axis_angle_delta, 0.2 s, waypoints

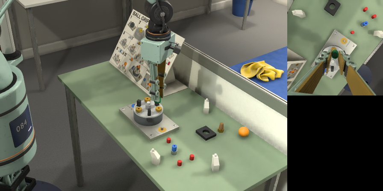R 584 255 908, 2 -1 -100, -24 -97 0, 23. Base. Camera 865 -923 1693, -23 80 -55, 96 28 1

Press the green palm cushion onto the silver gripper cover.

position: -3.2 1.2 -0.9; rotation: 0.17 0.99 0.00 1.4; gripper: 1.6
base: 0.0 0.0 0.0
